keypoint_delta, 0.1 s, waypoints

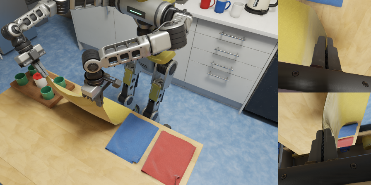R -413 634 712, 43 87 -25, 51 0 86, 2. L -151 644 557, 0 100 0, -51 0 -86, 2. Base. Camera 1691, 1 72 69, 100 -1 0

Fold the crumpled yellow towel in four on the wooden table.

R491535486504498502499498494 L493533485501500503497500496 B501500500
